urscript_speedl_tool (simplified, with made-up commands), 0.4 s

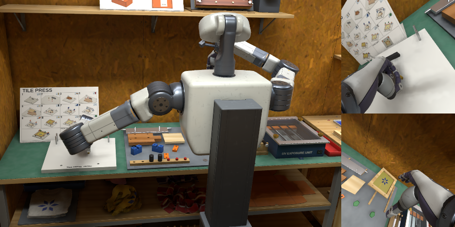R 229 463 1806, 0 100 0, -17 0 99, 96, tips 15 -12 123, 21 106 124, 4 106 125, -13 107 122, -28 104 102. L -385 837 1615, 0 100 1, 42 0 -91, 0, tips 17 -39 106, 19 -50 106, 7 -44 69, -10 -41 61, -21 -40 55. Base. Camera 869, 1 36 93, 100 -4 0

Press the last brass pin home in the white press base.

right: speedl(in_tool([0.000, 0.000, 0.000, 0.00, 0.00, 0.00]), a=5)
right: rq_move(0)
right: set_thumb([0.000, 0.000, 0.000])
right: set_index([0.000, 0.000, 0.000])
right: set_middle([0.000, 0.000, 0.000])
right: set_ring([0.000, 0.000, 0.000])
right: set_little([0.000, 0.000, 0.000])
left: speedl(in_tool([-0.001, 0.000, 0.028, 0.00, 0.00, 0.00]), a=5)
left: rq_move(254)
left: set_thumb([0.000, 0.002, 0.000])
left: set_index([0.000, 0.000, 0.000])
left: set_middle([0.000, 0.000, 0.000])
left: set_ring([0.000, 0.000, 0.000])
left: set_little([0.000, 0.000, 0.000])
set_base([0.000, 0.000, 0.000])
